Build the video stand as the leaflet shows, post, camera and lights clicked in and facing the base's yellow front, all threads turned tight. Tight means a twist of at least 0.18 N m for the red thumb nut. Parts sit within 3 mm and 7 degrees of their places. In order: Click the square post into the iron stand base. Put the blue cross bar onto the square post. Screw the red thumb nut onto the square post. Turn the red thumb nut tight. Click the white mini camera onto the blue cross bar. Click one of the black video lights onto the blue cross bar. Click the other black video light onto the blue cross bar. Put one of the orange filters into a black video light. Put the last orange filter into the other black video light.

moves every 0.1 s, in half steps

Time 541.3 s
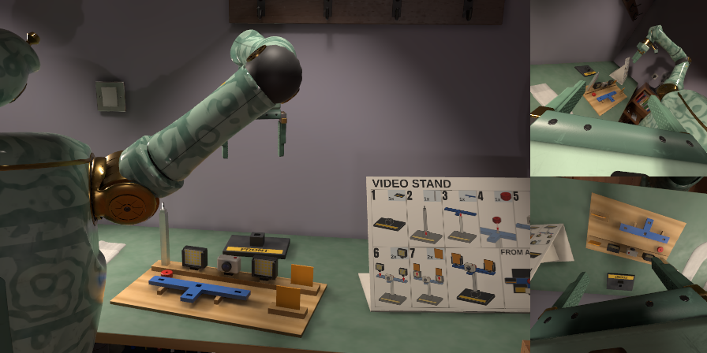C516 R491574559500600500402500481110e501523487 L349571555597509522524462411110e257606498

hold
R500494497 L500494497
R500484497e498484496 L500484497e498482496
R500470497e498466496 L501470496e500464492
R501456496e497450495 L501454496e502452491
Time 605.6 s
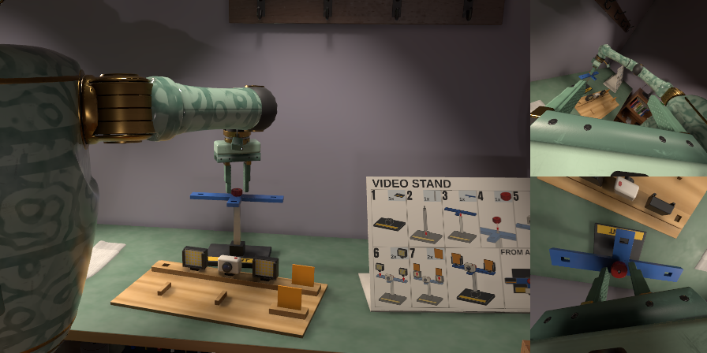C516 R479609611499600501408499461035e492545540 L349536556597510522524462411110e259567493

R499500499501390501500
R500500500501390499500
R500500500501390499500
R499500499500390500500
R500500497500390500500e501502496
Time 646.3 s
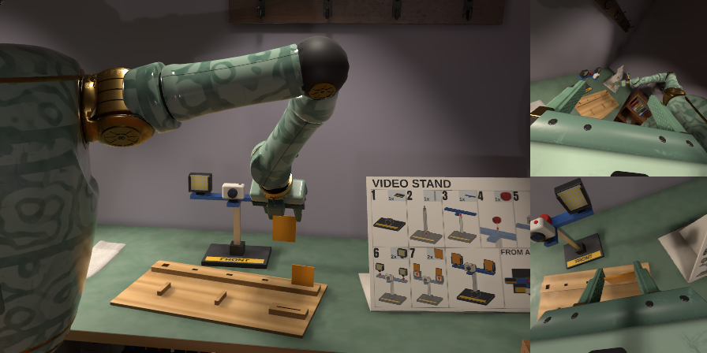C516 R508607564514572567598501479051e518519476 L349536556597509522524462411110e260567493

R489422597504490498500e497482543
R489424594504490498500
R491428588503492500500
R491436580503494500500
R491444567503494500500
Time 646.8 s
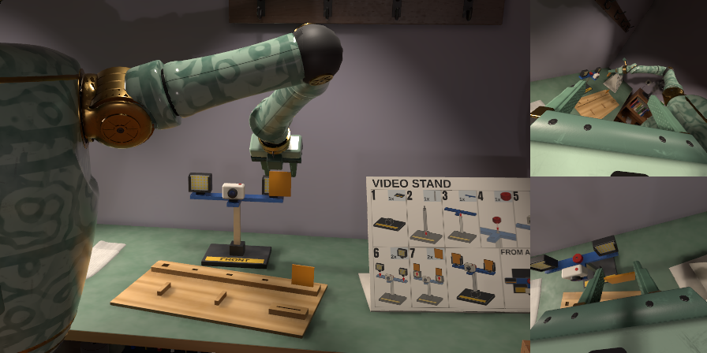C516 R505590586510571570599500486051e517515488 L349536555597510522524462411110e260567493

R492450557504494501500
R494460546
R496470534503496500500e502522515
R498484517
R500494506
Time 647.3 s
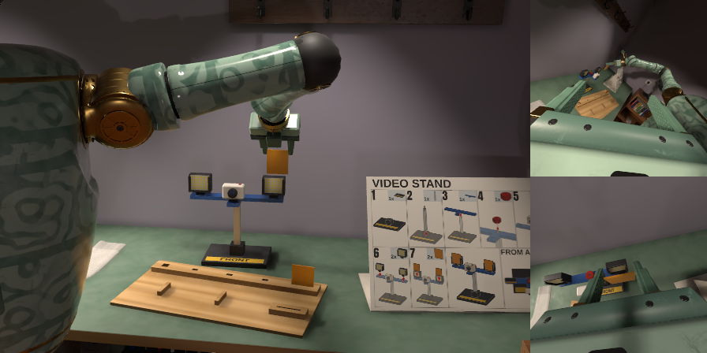C516 R504580598507569572600501490051e517519492 L349536556597510522524462411110e259567493

R500498500
hold
R499500501
R496504520
R491508537
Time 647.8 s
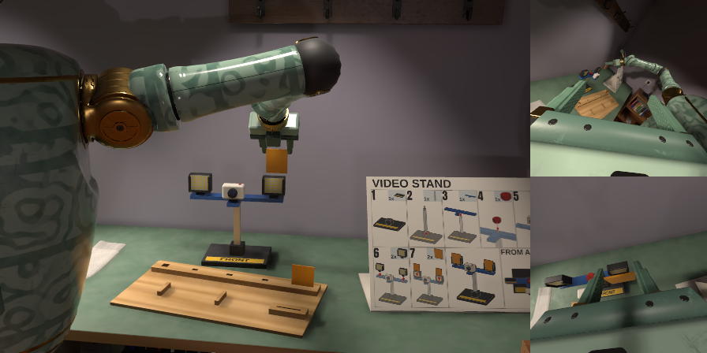C516 R503580601507569572600500491051e517521494 L349535555597509522524462411110e259567493

R490512545
R491512540
R493514529
R495512517
R499508507
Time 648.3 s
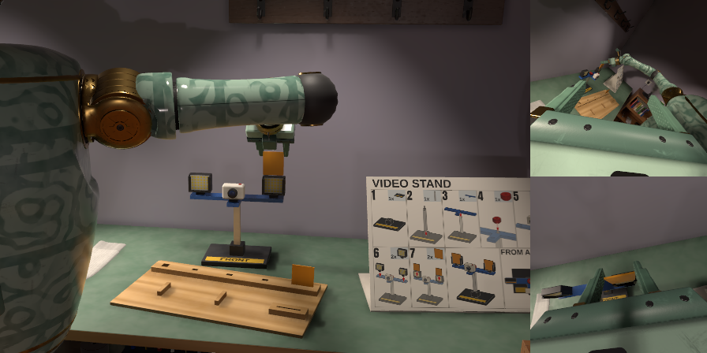C516 R502584609507569572600500490051e517535501 L349536555597510522524462411110e259567493

hold
hold
R499500499
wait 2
R500500500
R500504500
R500508500
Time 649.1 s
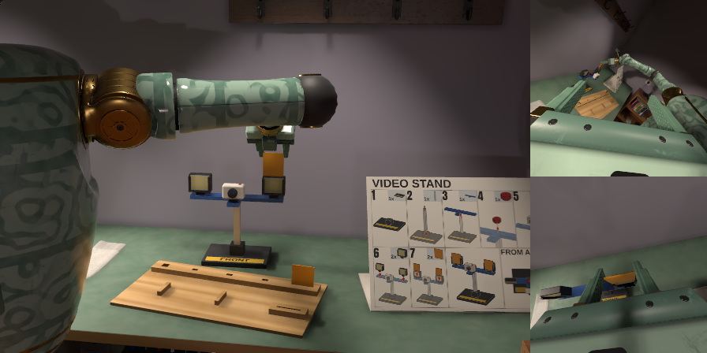C516 R502584610507569572600500490051e517536501 L349536555597510522524462411110e260567493

R501512499
R501512499
R499510499
R499510499
R500512500
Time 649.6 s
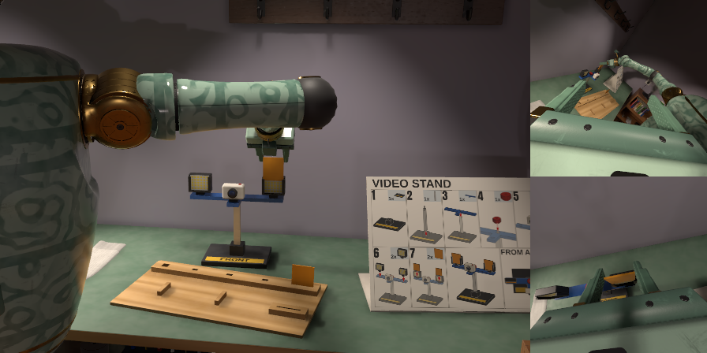C516 R501587610507569572600500490051e517537501 L349536555597510522524462411110e260567493

R500512500
R500512500
R500510497
R500510497
R500510500
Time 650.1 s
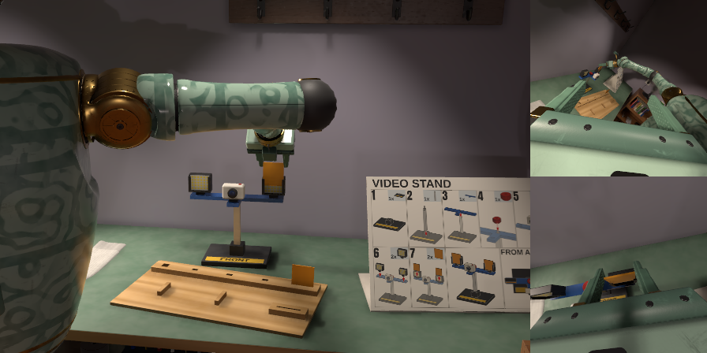C516 R502591609507569572600500490051e517538502 L349536555597510522524462411110e260567493

R500512500
R500512500
R500510497
R500510497
R500510500
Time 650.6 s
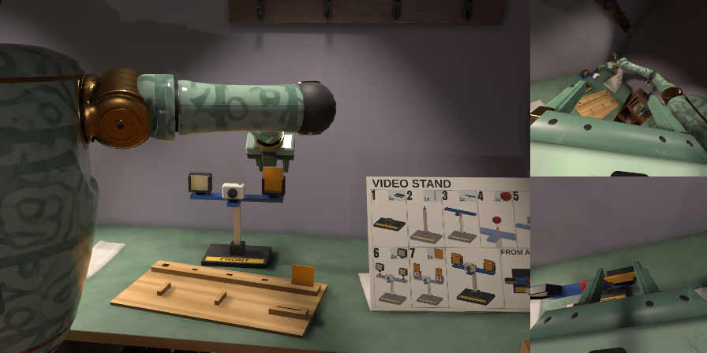C516 R502594609507569572600500490051e517539502 L349536555597510522524462411110e260567493

R500512500
R500512500
R499512499
R500498500
R500498500
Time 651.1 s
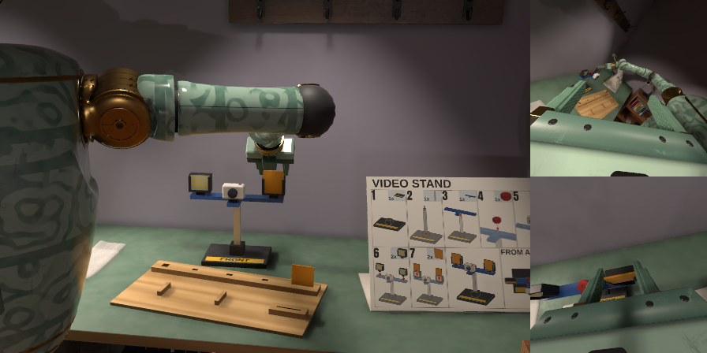C516 R502596609507569572600500490051e517540502 L349535555597509522524462411110e260567493

hold
hold
hold
hold
R499500499500500500521
hold
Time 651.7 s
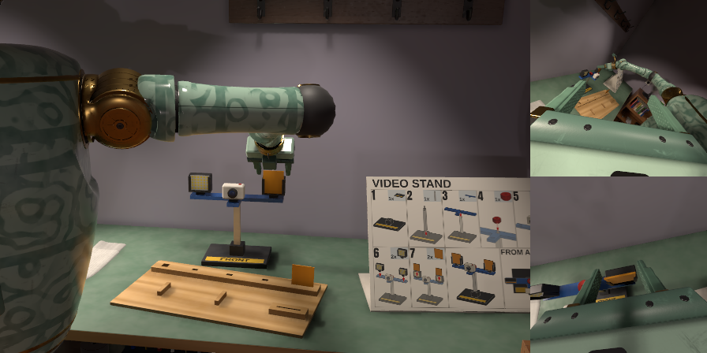C516 R501596610507569572600501490071e517540502 L349536555597510522524462411110e260567493

hold
hold
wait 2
R499476483
R499454465500500500497
R506462439500502500500
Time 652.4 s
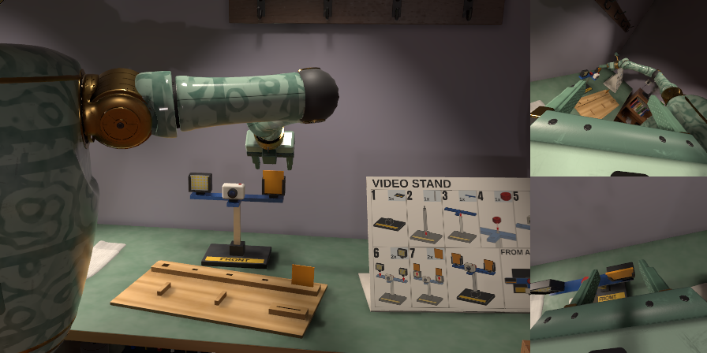C516 R501590605507569572600500490069e518533500 L349535556597509521523462411110e260567493

R514492421500506500500
R525538412500510500500
R533576412500512500500
R535594413500512500500
R535596413499512499500
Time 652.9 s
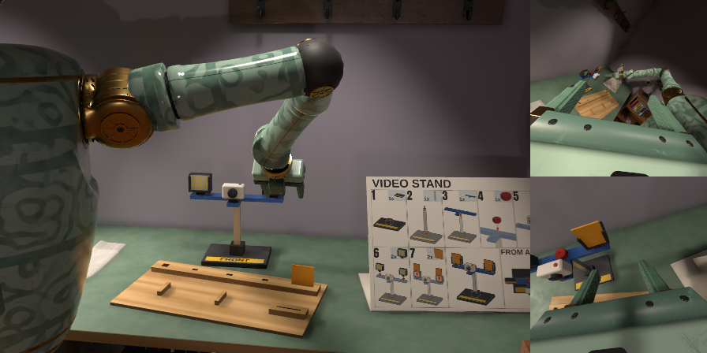C516 R509605582514569571598500481069e518521490 L349536556597510521523462411110e260567493

R533592414499512499500
R529588419500510500500
R527578428500510500500
R525568436500508500500
R520556448499508499500
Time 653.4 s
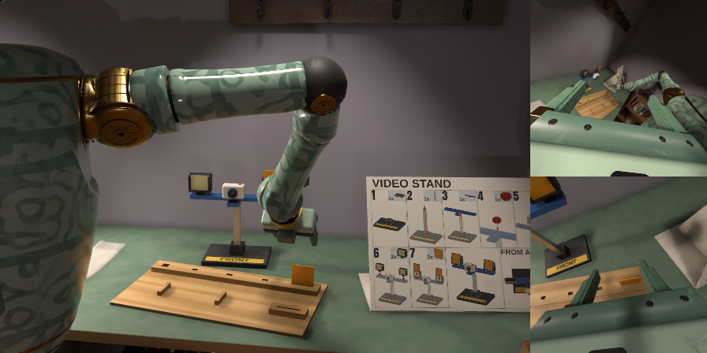C516 R515625565520569570596500473069e519527488 L349535555597510522524462411110e259567493

R515542459499506499500e501520501
R509524478e502510494
R504508493
hold
hold
R503514505497500503500
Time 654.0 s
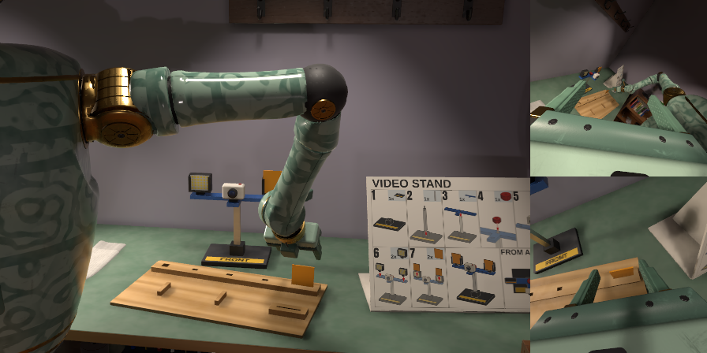C516 R517631560522569569595500470069e519530487 L349536555597510522524462411110e260567493

R505532512493500505500
R505538518
R505536518496500502500
R503530511
R503522508
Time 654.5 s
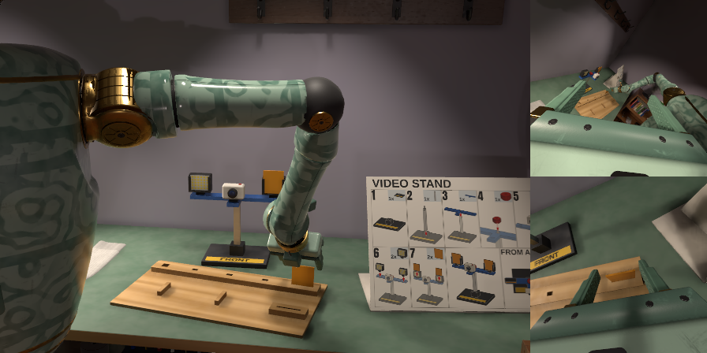C516 R519639564520572566595501470069e519537493 L349536556597510522524462411110e260567493

R502512504
hold
hold
hold
R500500500500498500460
R500500500500498500460
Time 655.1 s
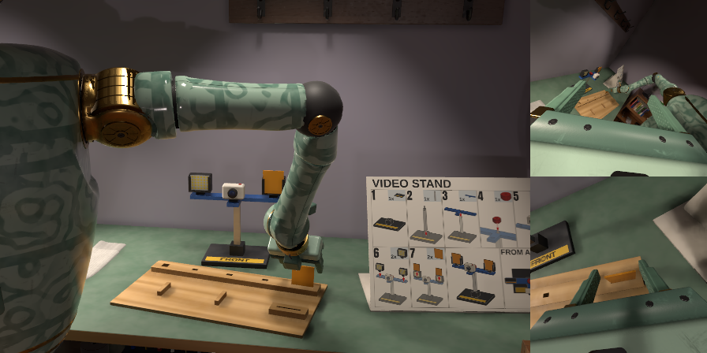C516 R519641564520573566596501471057e519538494 L349535555597510522524462411110e260567493

R500500500499500501460
R499500499499500501490
R499500499500500500490
R499500499500500500490
hold
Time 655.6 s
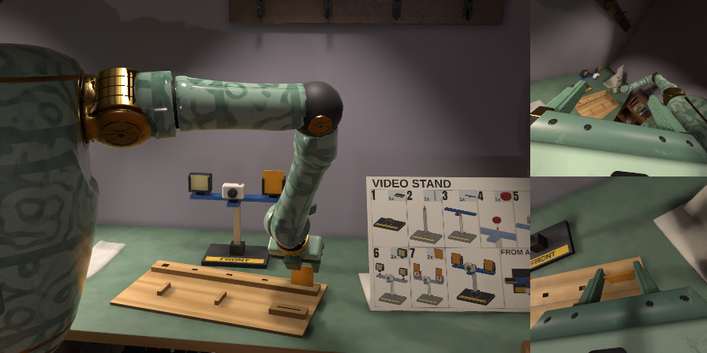C516 R519641564520573566596501471051e519538494 L349536555597510522524462411110e260567493

hold
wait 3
R499474499
R497448500
R491426508
R475418516503498500500
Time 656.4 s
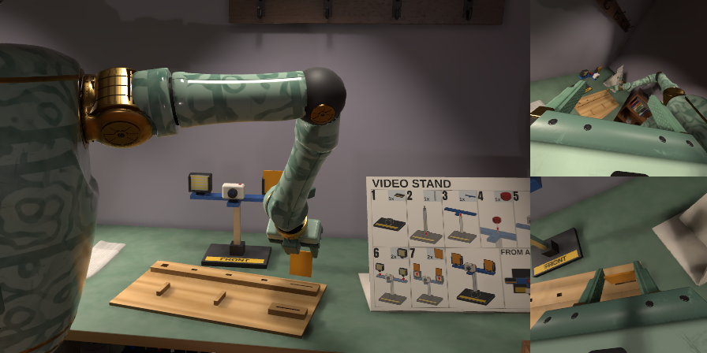C516 R517630565519573566596501471051e519532490 L349535555597509522523462411110e260567493

R452416530503496500500
R435418543503494500500
R424420550503492500500
R421420550503492500500
R419420549503492500500
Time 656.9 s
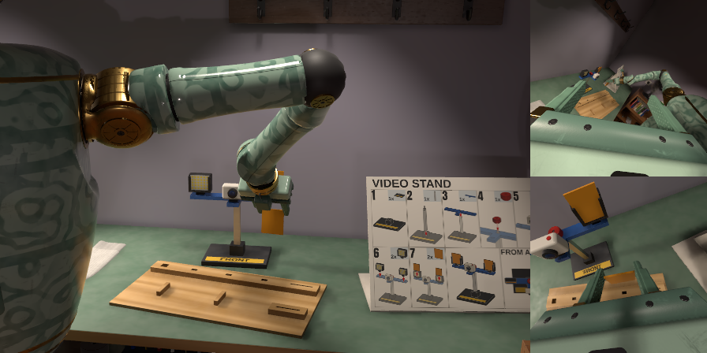C516 R499608576516571568597501477051e519525489 L349536555597509522524462411110e260567493

R419422549503492500500
R421422550503492500500
R421420550504492501500
R419424549504492501500
R416432549504492498500
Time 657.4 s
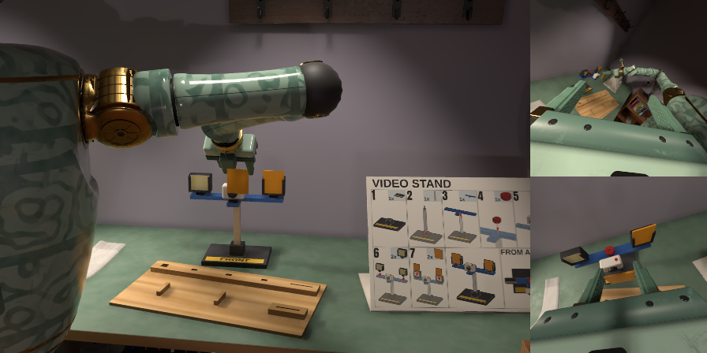C516 R479588589511569571599501484051e518530495 L349535555597510522524462411110e260567493

R419448549504492498500
R422462548503494500500
R430476545503494500500
R437488538503494500500e471548560
R451496528503496500500
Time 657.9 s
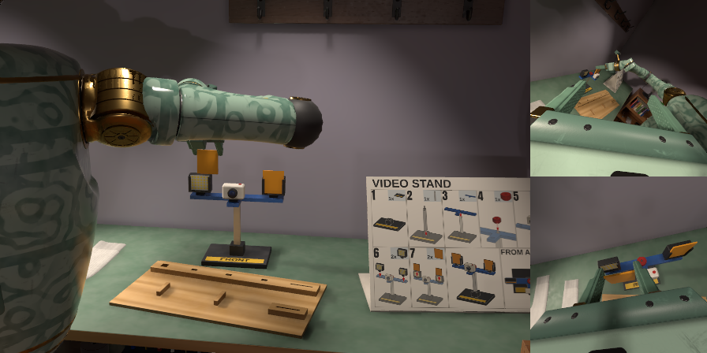C516 R460581601507567574599500490051e512547512 L349536556597510522524462411110e260567493

R460498521503496500500
R479500511
hold
hold
hold
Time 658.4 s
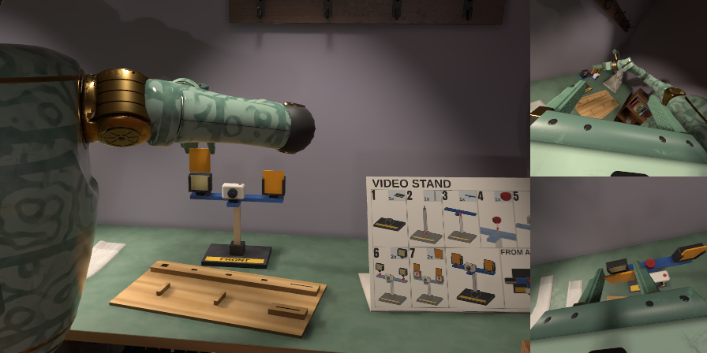C516 R457580603506567574600500491051e509550517 L349535555597510522524462411110e260567493

hold
R496502520
R492504539
R493506547
R494506543
R496510529
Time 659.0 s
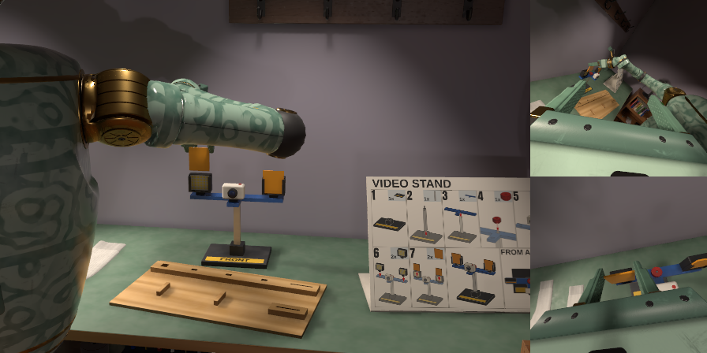C516 R455582612506567574600500491051e505554523 L349536556597510522524462411110e260567493

R497514516
hold
R499502501
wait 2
R501500499
R501504499
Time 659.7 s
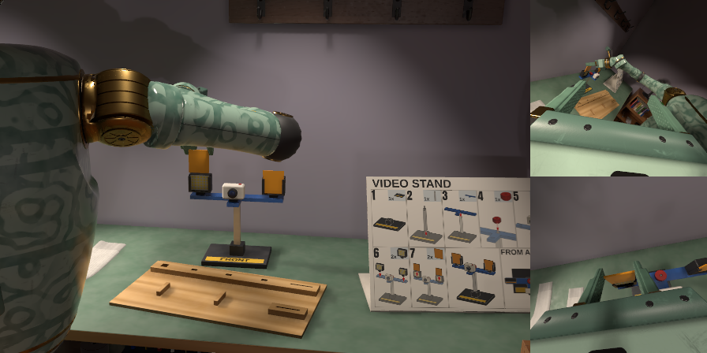C516 R455584614506567574600500491051e504556524 L349536555597510522524462411110e259567493

R500508500
R500510500
R501510499
R501510499
R500512497
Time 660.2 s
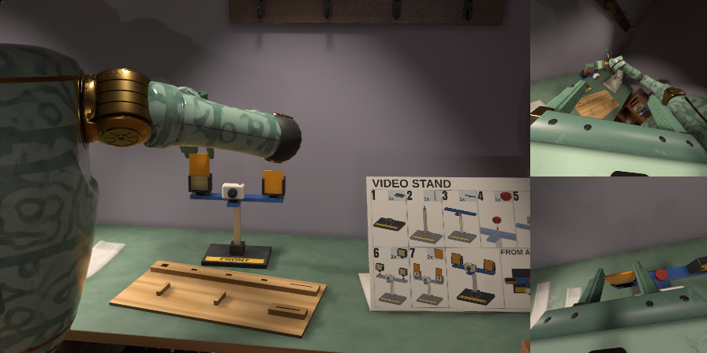C516 R455586614507567574600500491051e504557524 L349536555597510522524462411110e260567493

R499512499
R499512499
R500510500
R500510500
R501512499
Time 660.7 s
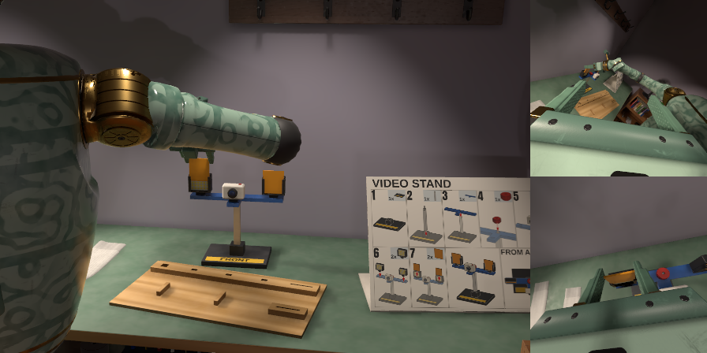C516 R455589614506567574600500491051e504558523 L349536555597510522524462411110e260567493

R501512499
R501510499
R499510499
R499512499
R500512500
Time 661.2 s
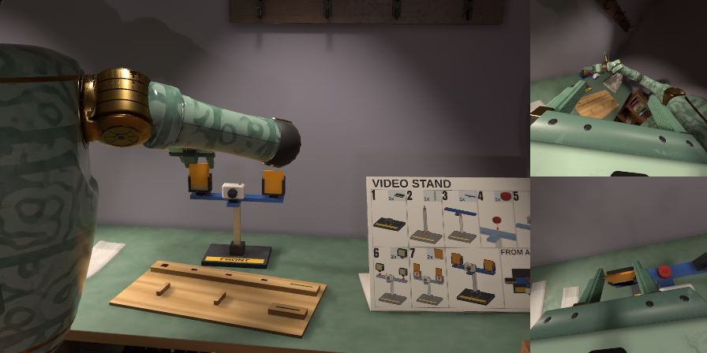C516 R455593614507567574600500491051e503559523 L349536555597510522524462411110e259567493

R500510500
R499510499
R500510497
R501512499
R500512500
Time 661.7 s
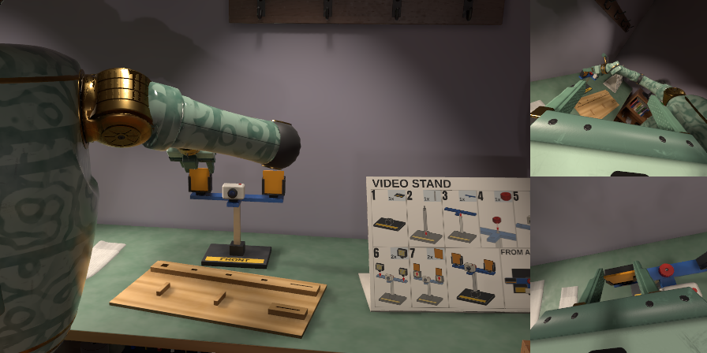C516 R455596614506566574600500491051e503560523 L349536555597510522524462411110e260567493

R500500500
hold
R500500500
hold
hold
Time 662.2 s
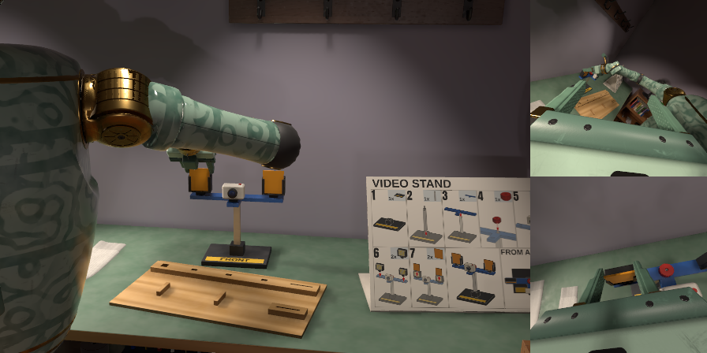C516 R455596614507567574600500491051e503560523 L349536555597509522524462411110e260567493

hold
R500500500500500500521
hold
hold
hold
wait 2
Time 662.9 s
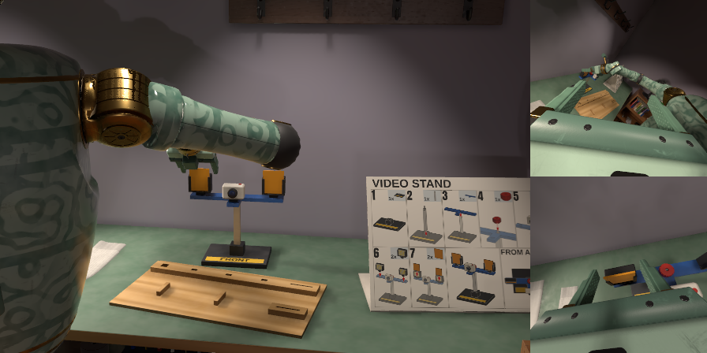C516 R455596614507567574600500491072e503560523 L349535555597509522524462411110e260567493

R499478486
R497456470
R498438458
R496432451
R495430445
